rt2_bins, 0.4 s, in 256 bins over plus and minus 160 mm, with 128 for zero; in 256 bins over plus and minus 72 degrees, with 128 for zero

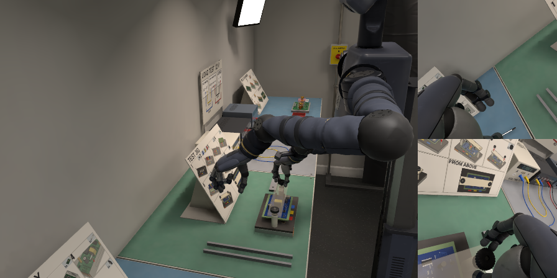R 317 -101 105, 1 0 -100, 69 -72 1, 36, tips 15 22 125, 23 73 126, 6 73 126, -10 42 58, -22 40 53. L 409 360 312, 0 0 -100, -100 0 0, 40, tips 15 -19 124, 24 -74 125, 6 -75 125, -10 -40 66, -21 -39 60. Base. Camera 171 1248 822, 30 -88 -36, -95 -30 -5

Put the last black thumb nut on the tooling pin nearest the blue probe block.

0 128 128 129 128 128 214 157 128 128 128 128 128 128 128 127 128 128 126 133 127 128 129 128 128 128 128 128 128 148 128 128 128 128 128 128 128 128 128 128 128 128 128 128 128 128 128 128
